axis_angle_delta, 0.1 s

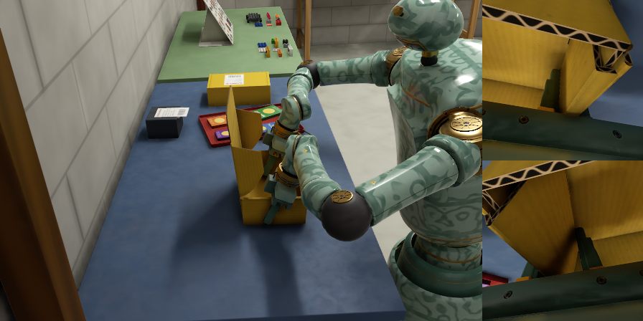R 529 -113 34, 42 1 -91, -1 100 0, 34. L 525 118 22, 41 0 -91, -1 100 0, 10. Base. Camera 523 1128 768, 5 -87 -50, -100 -4 -5

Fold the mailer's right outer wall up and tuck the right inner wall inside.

right position: 0.1 -0.8 -0.5; rotation: -0.21 0.08 -0.98 0.5; gripper: 0.8
left position: 0.1 0.0 -0.7; rotation: 0.08 -1.00 0.01 1.2; gripper: 0.9
base: 0.0 0.0 0.0
